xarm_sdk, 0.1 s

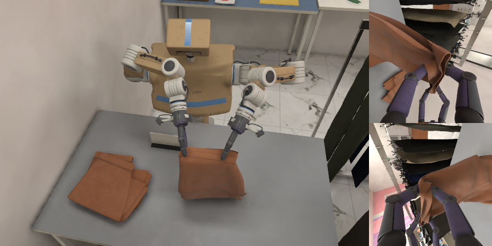R 580 30 368, 81 21 -54, -56 4 -83, 1, tips 0 -25 146, 0 -7 143. L 591 161 374, 75 -40 -53, 56 -4 83, 1, tips 0 26 146, 0 8 142. Base. Camera 1167 117 1177, -66 -10 -74, -10 99 -4
right.set_servo_cartesian([580.2, 29.5, 368.0, -123.1, 8.5, -81.0])
right.set_gripper_position(7)
right.move_thumb(0.0, -24.6, 145.6)
right.move_index(0.0, -7.0, 142.7)
left.set_servo_cartesian([590.6, 160.9, 373.8, 122.4, 11.1, 68.6])
left.set_gripper_position(8)
left.move_thumb(0.0, 26.0, 145.6)
left.move_index(0.0, 8.2, 141.9)
base.move(0.0, 0.0, 0.0)

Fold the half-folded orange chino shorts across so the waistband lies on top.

right.set_servo_cartesian([586.2, 28.1, 362.5, -122.8, 8.6, -81.0])
right.set_gripper_position(0)
right.move_thumb(0.0, 1.8, 133.9)
right.move_index(0.0, -35.0, 119.8)
left.set_servo_cartesian([596.3, 161.5, 368.5, 122.3, 11.2, 68.8])
left.set_gripper_position(0)
left.move_thumb(0.0, 0.0, 135.2)
left.move_index(0.0, 35.8, 119.4)
